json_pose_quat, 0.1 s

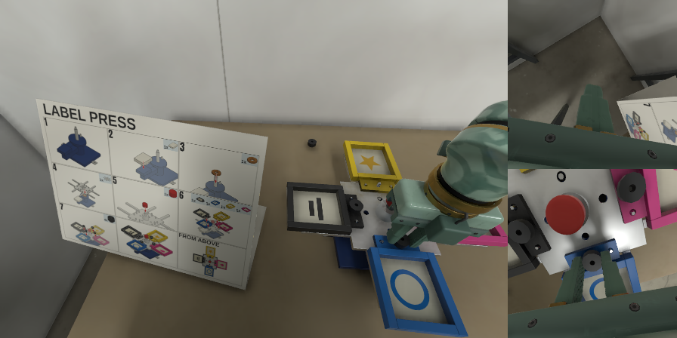R 350 -236 124, 0 0 -100, -14 -99 0, 23. L 302 518 188, 30 30 -90, 71 -70 1, 0. Base. Head 4 49. Camera 168 5 491, 65 4 -76, 7 -100 0
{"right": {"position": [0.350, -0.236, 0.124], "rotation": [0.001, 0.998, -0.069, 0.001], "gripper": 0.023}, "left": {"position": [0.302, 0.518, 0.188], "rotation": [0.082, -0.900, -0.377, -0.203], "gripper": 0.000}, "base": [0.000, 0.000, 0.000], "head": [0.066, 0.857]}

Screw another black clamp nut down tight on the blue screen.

{"right": {"position": [0.350, -0.236, 0.125], "rotation": [-0.004, 0.951, -0.308, 0.002], "gripper": 0.000}, "left": {"position": [0.302, 0.519, 0.188]}}
